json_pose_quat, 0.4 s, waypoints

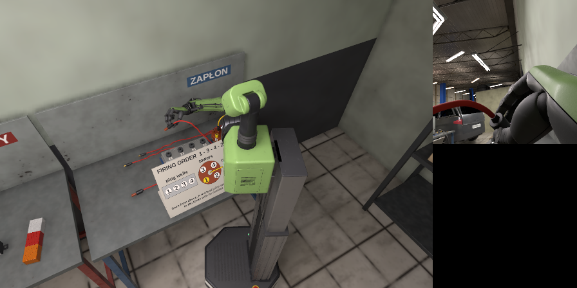R 396 -443 297, 31 90 -29, 69 0 73, 15, tips 14 31 124, 23 61 126, 7 61 125, -10 43 56. Base. Camera 168 653 1348, -1 -67 -75, -100 3 -1
{"arm": {"position": [0.396, -0.443, 0.297], "rotation": [0.112, -0.398, -0.699, -0.583], "gripper": 0.015, "thumb": [0.014, 0.031, 0.124], "index": [0.023, 0.061, 0.126], "middle": [0.007, 0.061, 0.125], "ring": [-0.010, 0.043, 0.056]}, "base": [0.000, 0.000, 0.000]}

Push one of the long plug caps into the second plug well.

{"arm": {"position": [0.393, -0.447, 0.261], "rotation": [0.192, -0.502, -0.659, -0.527], "gripper": 0.000, "thumb": [0.018, 0.050, 0.118], "index": [0.021, 0.049, 0.122], "middle": [0.006, 0.055, 0.123]}}
